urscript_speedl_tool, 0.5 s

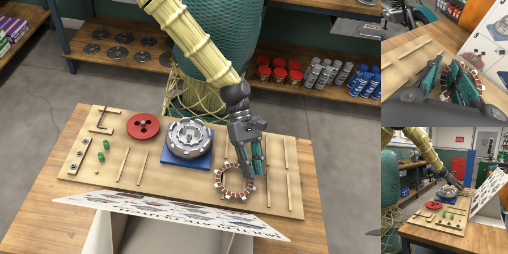R 233 693 409, 27 59 -76, -94 0 -34, 21. Camera 752, 6 78 63, 100 -8 0

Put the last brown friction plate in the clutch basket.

speedl(in_tool([0.075, 0.045, -0.161, -0.23, 0.00, 0.15]), a=5)
rq_move(228)
